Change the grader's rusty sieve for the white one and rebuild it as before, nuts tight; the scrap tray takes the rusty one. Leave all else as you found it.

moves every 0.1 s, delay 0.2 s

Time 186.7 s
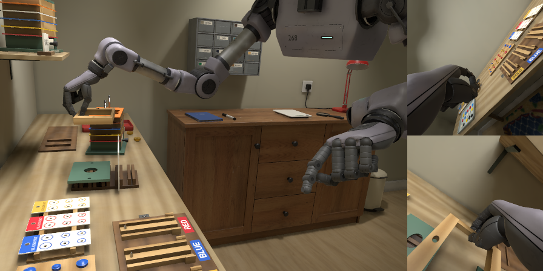C515 R407558489500600500404500473001t515539624i521555626m505555625r488543556l472540551e502528527 L558554365483585451588536532000t532422594i526390621m505460564r489462559l473464554e654541437

R507530460
R506529463
R505529473499499500500
R503526484
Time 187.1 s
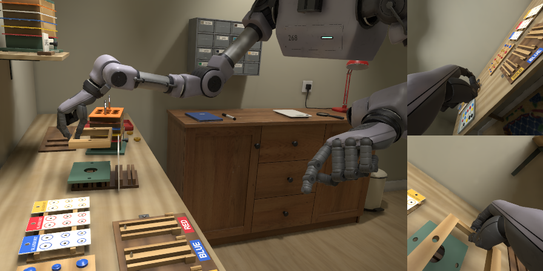C515 R409570473500600500404501471001t515539624i521555626m505555625r488543556l472540551e504524515 L558554365483585451588536532000t532422594i526390621m505460564r489462559l473464554e654541437

R501516494
R500505499500500501500
hold
hold
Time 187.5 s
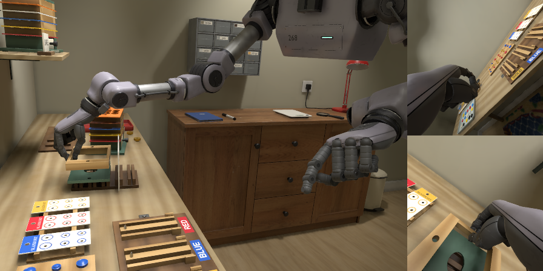C515 R410579467500600500405500470001t515539624i521555626m505555625r488543556l472540551e504522513 L558554365483585451588536532000t532422594i526390621m505460564r489462559l473464554e654541437

R500500500
hold
R500505500t508543472i498474486
R500515501500501499500
R500520501
